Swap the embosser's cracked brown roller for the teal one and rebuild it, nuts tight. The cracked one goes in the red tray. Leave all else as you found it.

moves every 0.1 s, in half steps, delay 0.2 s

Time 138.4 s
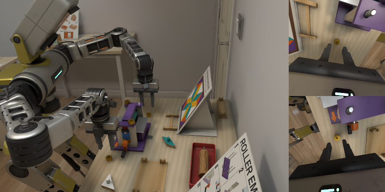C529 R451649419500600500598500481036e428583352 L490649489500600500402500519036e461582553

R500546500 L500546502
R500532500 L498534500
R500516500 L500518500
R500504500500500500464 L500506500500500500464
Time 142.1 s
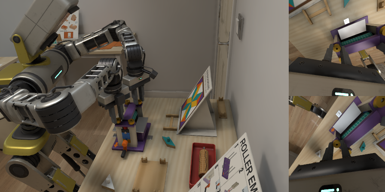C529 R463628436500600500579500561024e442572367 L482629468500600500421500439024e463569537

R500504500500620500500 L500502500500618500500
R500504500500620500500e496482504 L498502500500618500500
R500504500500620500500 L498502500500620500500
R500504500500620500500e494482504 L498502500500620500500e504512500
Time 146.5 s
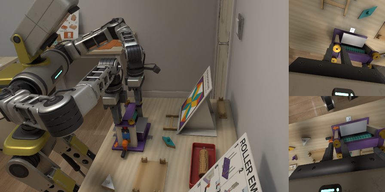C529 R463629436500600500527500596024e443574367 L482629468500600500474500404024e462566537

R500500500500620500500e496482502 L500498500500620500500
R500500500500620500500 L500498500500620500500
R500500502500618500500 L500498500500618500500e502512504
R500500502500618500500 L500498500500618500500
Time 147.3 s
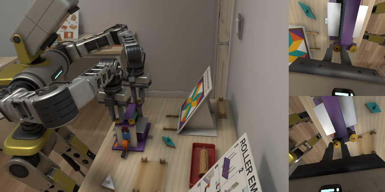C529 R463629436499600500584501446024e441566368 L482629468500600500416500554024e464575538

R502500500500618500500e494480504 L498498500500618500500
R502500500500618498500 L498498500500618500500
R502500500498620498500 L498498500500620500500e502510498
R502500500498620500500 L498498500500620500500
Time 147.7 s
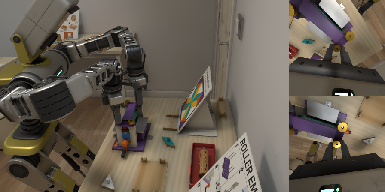C529 R463629436499600500521501402024e440563368 L482629468500600500478500598024e464576538

R502500500500618500500e492476508 L498498500500620500500e500504500
R502500500500610500500 L498498500500610500500
R502500500498570498500 L498498500500570500500
R502500498498522498514 L498498500500522500514
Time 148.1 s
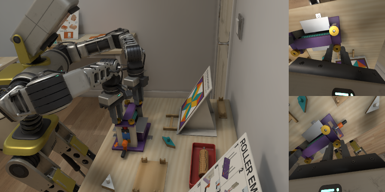C529 R463629436500600501430500429024e438558370 L482629468500600500570500571024e465579538

R502500498500478500510 L498498502500480500510
R500500500500448500500 L500498502502448500500
R500500500500418500500e504512496 L500502500502416502500e500490498
R500500500500394500500 L500502498500394500500
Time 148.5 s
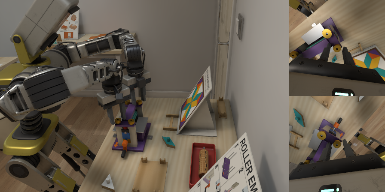C529 R463629436500600500421500439034e438558370 L482629468500600499579500561034e465579538

R500500500500384500500 L500500500500384500500
R500500500500382500500e506518496 L500500500500382500500e498488500
R500500500500380500500 L500500500500380500500
R500500500500380500500 L500500500500380500500e498486498
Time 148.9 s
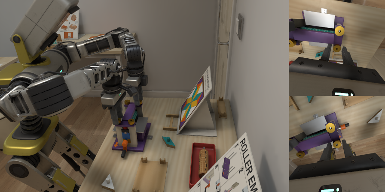C529 R463629436500600500493500400034e440563368 L482629468500600500507500600034e464577538

R500500500500382500500 L500500500500382500500
R500500500500382500500e504514498 L500500500500382500500
R500500500500382500500 L500500500500382500500e496484500
R500500500500382500500 L500500500500382500500
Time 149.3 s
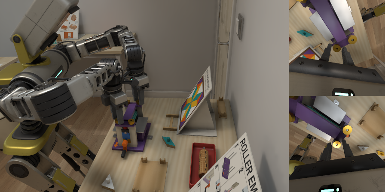C529 R463629436500600500565501424034e441566368 L482629468500600500435500576034e464575538

R500500498500382500500 L500500500500382500500
R500500500500380500500e504512498 L500500500500380500500e496484498
R500500500500380498500 L500500500500380500500
R500500500500382498500 L500500500500382500500e496482498
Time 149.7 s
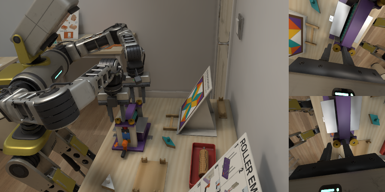C529 R463629436499600500600501503034e442570367 L482629468500600500400500497034e463572538

R500502500500382500500 L500500500500382502500
R500500500500386500500e502510500 L500498500500386500500e494482498
R500500500500406500500 L500500500500406500500
R500498500500432500500 L500500500500432500500
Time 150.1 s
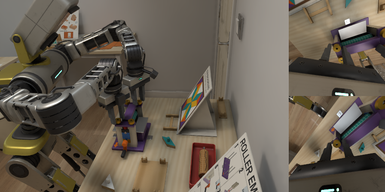C529 R463629436500600500560500580034e442573367 L482629468500600500440500420034e463568537

R500500500500464500500 L500500500498464500500
R500500500500488500500
L500500500500498500500
hold
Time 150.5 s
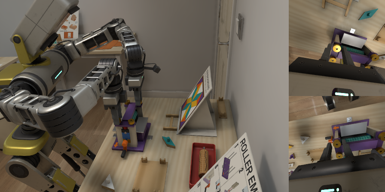C529 R463629436500600500512500599034e443574367 L482629468500600500488500401034e462566537

hold
R500502500500500500466 L500500500500502500466
hold
R500500500
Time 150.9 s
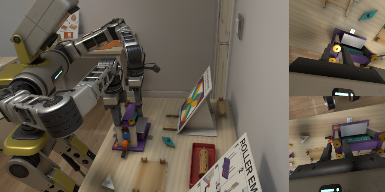C529 R463629436500600500511500599034e443574367 L482629468500600500489500401034e462566537

hold
R500500500500508500500 L500500500500508500500
R500500500500550500500 L500500500500548500500e500500502
R500500500500594500500 L500500500500594500500
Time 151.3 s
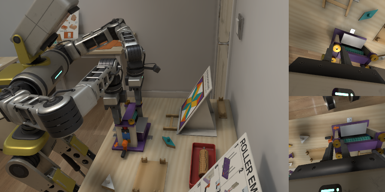C529 R463629436500600500512500599024e443574367 L482629468500600500488500401024e462566537

R500500500500614500500e496482502 L500500500500614500500
R500500500500618500500 L500500500500618500500
R500500500500620500500 L500498500500618500500e504514502
R500500500500620500500 L500498500500618500500
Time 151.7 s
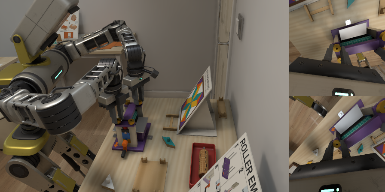C529 R463629436500600500579500561024e442571367 L482629468500600500421500439024e463570537

R500500500500618500500e496482504 L500498500500620500500
R500500500500618500500 L500498500500620500500e502512502
R500500500500618500500 L498498500500618500500
R500500500500620500500 L498498500500618500500
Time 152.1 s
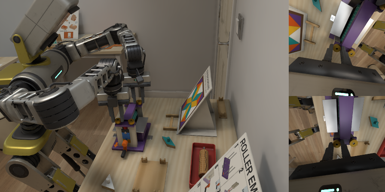C529 R463629436500600500599500487024e441569367 L482629468500600500401500513024e464572538

R500500500500620500500e496482504 L498498500500620500500e500510502
R502500500500618500500 L498498500500620500500
R502500500500618500500 L498498500500618500500
R502500500500620500500e494480504 L498498500500618500500e502508502
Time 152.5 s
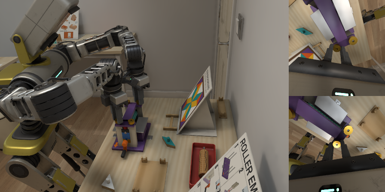C529 R463629436500600500543500410024e440565368 L482629468500600500458500591024e464576538

R502500500500620500500 L498498500500620500500
R502500500500618498500 L498498500500620500500
R502500500500618498500e492476506 L498498500500618502500e500506500
R502500500500610500500 L498498500500610502500
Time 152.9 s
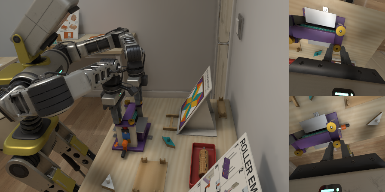C529 R463629436499600500466500406023e439562369 L482629468501600500534500594024e465578538

R502500500500570500500 L498498500500570500500
R502500500500522500514 L498498500500522500515
R502500500500480500511 L498498500500480500510
R500500500500448500500 L500500500500448500500
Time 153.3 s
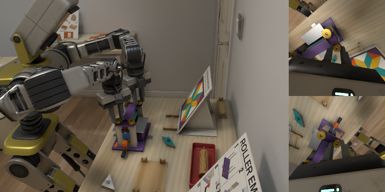C529 R463629436500600501417500444038e438558370 L482629468500600500583500556039e465579538

R500500498500416498500e502510496 L500500500500416500500e498490500
R500500498500394500500 L500500500500394500500
R498498500500384500500 L500500502500384500500e498488500
R500500500500382500500 L500500502500382500500
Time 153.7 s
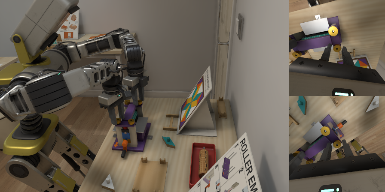C529 R463629436500600501451501413034e439560369 L482629468500600500549500587034e465579538

R500500500500380500500e506516498 L500500500500382500500e498486500
R500500500500380500500 L500500498500382500500
R500500500500382500500 L500500500500380500500
R500502500500382500500e506516498 L500502500500380502500e496486498
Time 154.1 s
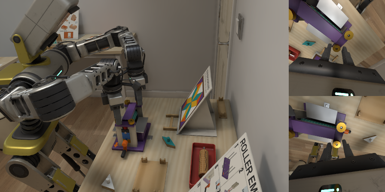C529 R463629436499600500537501407034e440564368 L482629468500600500464500593034e464576538

R500500500500382498500 L500500500500382502500
R500500500500382498500 L500498500500382500500
R500500500500382500500e504514500 L500500500500382500500e496486500
R500500500500382500500 L500500500500382500500
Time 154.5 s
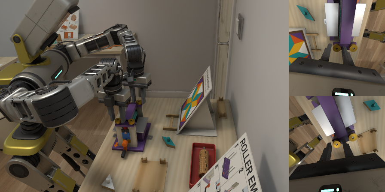C529 R463629436500600500598500481034e441569367 L482629468500600500402500519034e464573538

R500500500500380500500 L500500500500382500500
R500500500500380500500e504512500 L500500500500382500500e496482498
R500500500500382500500 L500500500500380500500
R500500500500386500500 L500498500500384500500
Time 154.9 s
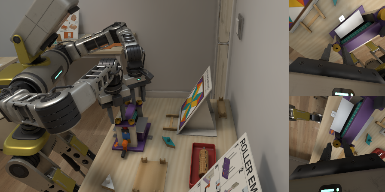C529 R463629436500600500576500565034e442572367 L482629468500600500423500436034e463569537

R500502500500406500500e502508500 L500500500500406500500e496484496
R500500500500432498466 L500500500500434500466
R500500500500464498500 L500500500500464500500
R500500500500488500500 L500500500
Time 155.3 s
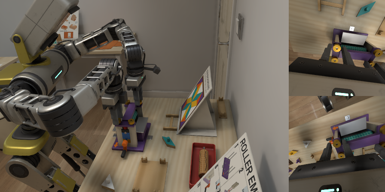C529 R463629436500600500522500598034e443574367 L482629468500600500479500402033e462567537

hold
hold
hold
R500500500500508500500 L500500500500508500500
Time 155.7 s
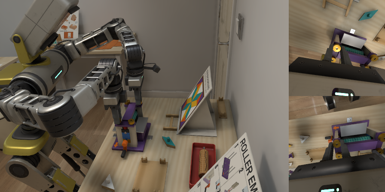C529 R463629436500600500511500599023e443574367 L482629468500600500489500401024e462566537

R500500500500550500500 L500500500500550500500
R500500500500594500500 L500500500500594500500e504514502
R500500500500614500500e496484500 L500500500500614500500
R500500500500618500500 L500500500500618500500
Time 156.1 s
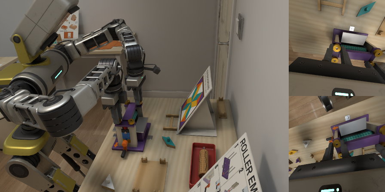C529 R463629436500600500546500589023e443573367 L482629468500600500454500411024e462568537

R500500500500620500500 L500500500500618500500e504514502
R500500500500620500500 L500500500500618500500
R500500500500618500500e496482504 L500500500500620500500
R500500500500618500500 L500500500500620500500
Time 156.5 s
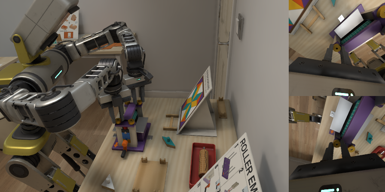C529 R463629436500600500598500520023e442570367 L482629468500600500402500479024e463571538

R500500500500618500500 L498500500500618500500e502510500
R500500500500620500500e496482504 L498500500500618500500
R500500500500620500500 L498500500500620500500
R502500500500618500500e494480504 L498500500500620500500
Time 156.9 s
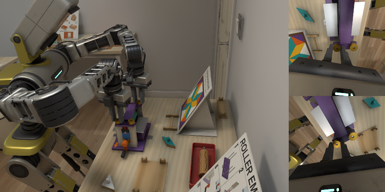C529 R463629436500600500577500437023e441567368 L482629468500600500423500563024e464574538

R502500500500618500500 L498500500500618500500
R500500500500620500500 L498500500500618500500e502508498
R500500500500620500500 L498500500500618500500
R500500500500618500500e492478506 L498500500500620500500
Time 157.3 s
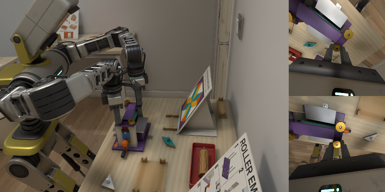C529 R463629436499600500510500401022e440564368 L482629468500600500489500599024e464577538

R500498500500618500500 L498498500500620500500
R500498500500610500500 L498498500500610500500e500504502
R500498500500570500500 L498498500500570500500
hold
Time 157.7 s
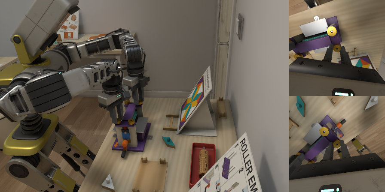C529 R463629436500600501430500429022e439559369 L482629468500600500570500571024e465579538

hold
R500498500498500500500
hold
hold
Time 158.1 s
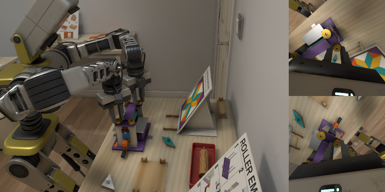C529 R463629436500600500417500445022e438558370 L482629468500600500583500555024e465579538

R500498500500478500515 L498498500500476500515
R500498500500452500512 L498498500500448500510
R500498500500424500500 L498498500500420500500
R500502500500404500500e504514496 L500500502500398500500e500490502
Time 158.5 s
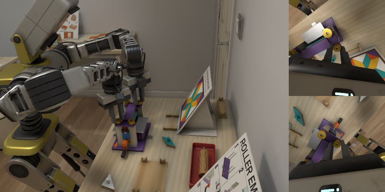C529 R463629436500600500427500431034e439559370 L482629468500600500572500569034e465579538

R500502500500396500500 L502502502500388502500
R500500500500394500500 L500500500500386500500e498488500
R500500498500394500500 L500500498500386500500
R500500500500394500500e504514498 L500500498500386500500e498486498
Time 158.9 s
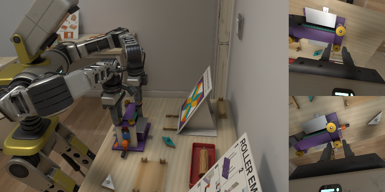C529 R463629436500600500484500401034e439561369 L482629468500600500511500599034e465578538

R500500500500392500500 L500500500500386500500
R500500500500392500500 L500500502500386500500
R500500500500394500500e506514498 L500500500500386502500e496486500
R500502500500394500500 L500500500500386502500
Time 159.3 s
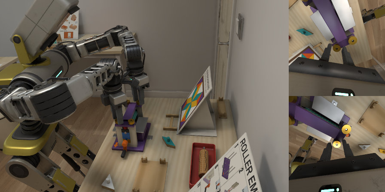C529 R463629436500600500568500427034e441567367 L482629468500600500425500566034e464575538

R500500500500394500500 L500500500500386500500
R500500500498394500500e504510500 L500500500500386500500e496486498
R500500500500394500500 L500498500500388500500
R500500500500394500500 L500498500500388500500
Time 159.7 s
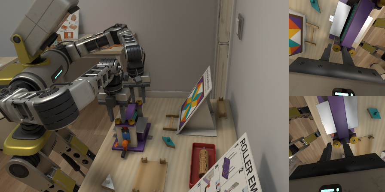C529 R463629436500600500599500487034e441569367 L482629468500600500400500496034e464573538

R500500500500394500500e502510498 L500500500500386500500e496482498
R500500500500392500500 L500502500500386500500
R500500500500392500500 L500500500500386500500
R500500500500398500500e502510498 L500500500500390500500e496482496
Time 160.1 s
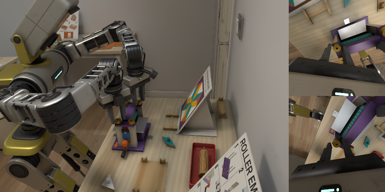C529 R463629436500600500578500562034e442572367 L482629468500600500437500422034e463569537

R500500500500416500500 L500500500500410500500
R500500500500438500466 L498500500500436500466
R500502500500468500500 L500500500500466500500
R500500500500490500500 L500500500500488500500
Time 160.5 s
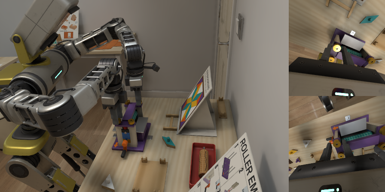C529 R463629436500600500520501598034e443574367 L482629468500600500505500400034e462566537

hold
R500500500500508500500 L500500500500508500500
R500500500500550500500 L500500500500550500500e500502502
R500500500500592500500e496484500 L500500500500594500500
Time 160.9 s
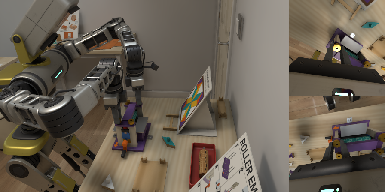C529 R463629436500600500512500599022e443575367 L482629468500600500514500401022e462565536

R500500500500612500500 L500500500500612500500
R500500500500616500500 L500500500500616500500
R500500500500618500500e496484502 L500500500500616500500e504518502
R500500500500616500500 L500500500500616500500
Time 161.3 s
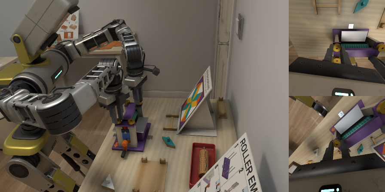C529 R463629436500600500571500570022e442572367 L482629468500600500449500414022e462568537

R500500500500616500500 L500500500500618500500e504514500
R500500500500616500500 L500500498500618500500
R500500500500618500500e496482504 L500500498500616500500
R500500500500618500500 L500500498500616500500
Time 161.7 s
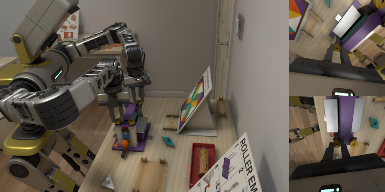C529 R463629436500600500599500490022e441569367 L482629468500600500401500484022e463571538

R500500500500616500500 L498500498500616500500e502510500
R502500500498616500500 L498500498500616500500
R502500500498616500500e496480506 L498500500500618500500
R502500500500616500500 L498500500500618500500
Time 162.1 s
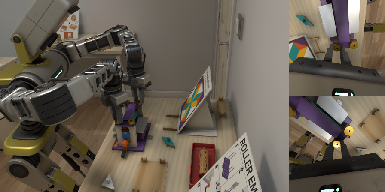C529 R463629436500600500556501417022e440566367 L482629468500600500424500565022e464574538

R502500500500618498500 L498500500500616500500e502506498
R502500500500618498500 L498498500500616500500
R502500500500618500500e492476506 L498498500500618500500
R502500500500610500500 L498498500500610500500
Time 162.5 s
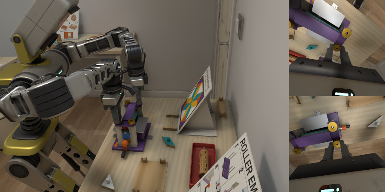C529 R463629436500600500462500408022e439562369 L482629468500600500512500599022e465577538

R502500500500570500500 L498498500500570500500
R500500500500528500500 L498498502500528500500
hold
hold
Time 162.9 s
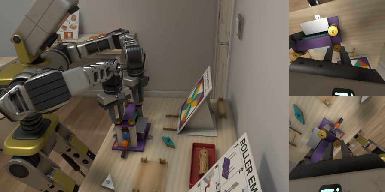C529 R463629436500600500421500438024e438559370 L482629468500600500560500580023e465579538

R500500500500502500514 L500498500502504500515
R500500500500502500512 L500498500502502500513
L500500500500502500500
R500500500
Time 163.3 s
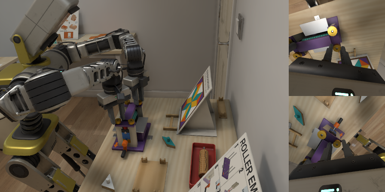C529 R463629436500600500421500439036e438559370 L482629468500600500561500580036e465579538

R500498500500500500534 L500498500500500500534
R500488500 L498488500
R498476500500496500500 L498478500500496500500
R494470492500476500500 L498476504500478500500e496480502
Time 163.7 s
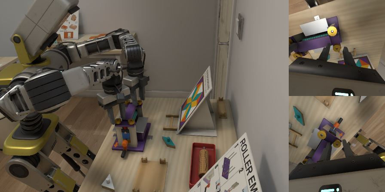C529 R463628436500600500421500439066e438558370 L482628468500600500561500579070e465579538

R489470485500452500500 L496478508500456500500e494478508
R478470469500426500500 L489478517500428500500e493482518
R467466456500406500500 L482478527500404500500e490480529
R461464448500396500500 L476478535500392500500e486476535
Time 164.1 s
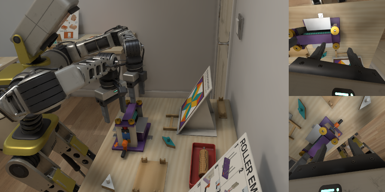C529 R461622434500600501439500421070e436558367 L481623469500600500540500592070e464576538

R459466444500394500500 L474480540500388502500e482476541
R461468446500398500500 L472482542500388502500e480476541
R463472450498406500500 L472482542500388500500e478476539
R472480464498428500500 L472480542500388500500e474474542
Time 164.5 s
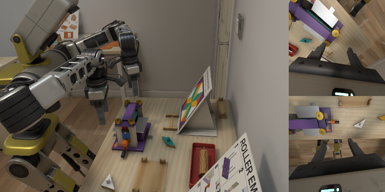C529 R452614421500600501520501402070e423563354 L475618478500600500452500588070e460570548

R483488477498454500500 L472482542500388502500e474478540
R491494488498478502500 L472482542500388502500e470476542
L472482542500388502500e468474538
R500500500500500500500 L474482540500392502500e468476536
